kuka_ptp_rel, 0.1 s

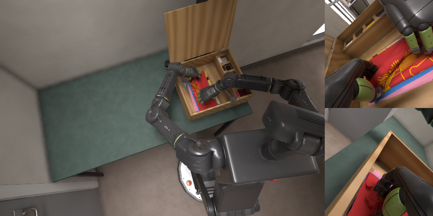R joints 59 19 -85 88 84 -53 -43, 385 64 32, 2 1 -100, -23 97 0, 37, tips 8 7 124, 21 62 125, 4 56 125, -12 58 122, -28 59 109. L joints 48 29 -53 69 83 -65 -56, 535 125 30, 0 -1 -100, -21 98 -1, 35, tips 13 -44 122, 21 -95 125, 4 -94 125, -13 -96 122, -27 -94 107. Torso joints 470. Base. Camera -19 339 1194, 32 -1 -95, -12 -99 -3

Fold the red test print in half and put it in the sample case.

R: PTP_REL {A1 0.24, A2 0.13, A3 0.13, A4 0.40, A5 0.03, A6 -0.24, A7 0.33}
R: GRIP(37.9)
L: PTP_REL {A1 0.17, A2 0.16, A3 0.05, A4 0.43, A5 -0.01, A6 -0.24, A7 0.40}
L: GRIP(36.5)
